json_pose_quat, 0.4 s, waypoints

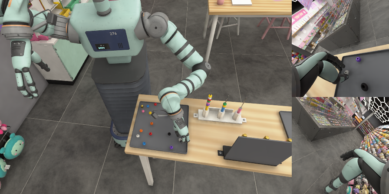R 527 -84 1250, 0 0 -100, 100 0 0, 81, tips 13 -10 103, 18 89 104, 3 90 105. L 502 324 833, 0 0 -100, -81 -59 0, 17, tips 13 -25 104, 20 -54 106, 5 -54 106. Base. Camera 866 248 1592, -62 -9 -78, -3 100 -9
{"right": {"position": [0.527, -0.084, 1.250], "rotation": [0.001, -0.707, -0.707, -0.001], "gripper": 0.081, "thumb": [0.013, -0.010, 0.103], "index": [0.018, 0.089, 0.104], "middle": [0.003, 0.090, 0.105]}, "left": {"position": [0.502, 0.324, 0.833], "rotation": [0.001, -0.891, 0.454, 0.002], "gripper": 0.017, "thumb": [0.013, -0.025, 0.104], "index": [0.020, -0.054, 0.106], "middle": [0.005, -0.054, 0.106]}, "base": [0.000, 0.000, 0.000]}

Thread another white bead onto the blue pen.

{"right": {"position": [0.527, -0.084, 1.251]}, "left": {"position": [0.503, 0.324, 0.815], "rotation": [0.000, -0.891, 0.454, 0.001], "gripper": 0.005, "thumb": [0.013, -0.030, 0.104], "index": [0.020, -0.046, 0.105], "middle": [0.005, -0.047, 0.105]}}
